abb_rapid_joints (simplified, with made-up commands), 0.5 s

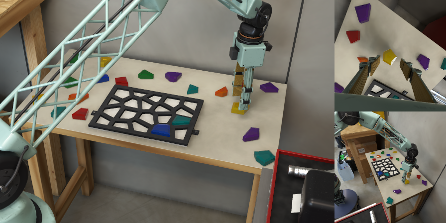R joints 29 57 70 1 54 -144, 873 -467 913, -2 2 -100, -91 -41 1, 79. Torso joints 161. Camera -609 -572 1935, 77 20 -60, 27 -96 2
MoveAbsJ [29.2,57.3,70.2,0.7,54.0,-144.0], v10, fine, tool0;
g_MoveTo 79.3;
Set_torso [161.0];

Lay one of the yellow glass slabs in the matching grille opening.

MoveAbsJ [29.2,57.6,70.5,0.3,52.0,-143.8], v20, fine, tool0;
